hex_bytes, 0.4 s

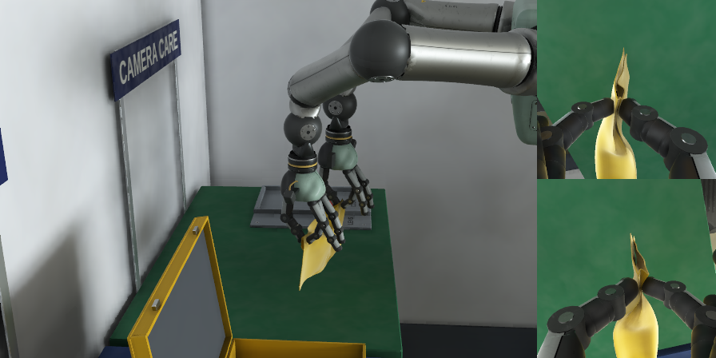R 144 606 1598, -3 100 2, 91 3 -40, 1, tips 0 1 143, 23 77 145, 0 20 145, -23 77 145. L 56 607 1403, -1 100 1, -91 -2 42, 1, tips 0 2 144, 23 -86 142, 0 -17 146, -23 -78 145. Base. Camera 792, -1 32 95, 100 2 0

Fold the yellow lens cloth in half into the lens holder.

732A4B7267F180CB5DFF180080080080080080080080080080080080085E86B7498007E5B47FFD800800800800800800800800800800800800800800800
